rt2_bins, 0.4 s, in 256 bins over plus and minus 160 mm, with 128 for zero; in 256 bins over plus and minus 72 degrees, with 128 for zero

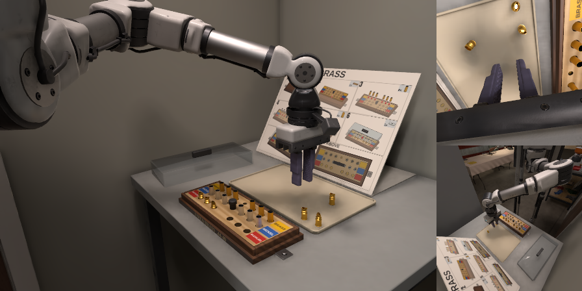R 703 -182 77, -1 1 -100, -91 42 1, 22. Base. Camera 73 -390 374, 79 52 -32, 53 -84 -6

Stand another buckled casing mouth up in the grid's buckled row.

0 156 91 115 128 128 128 204 128 128 128
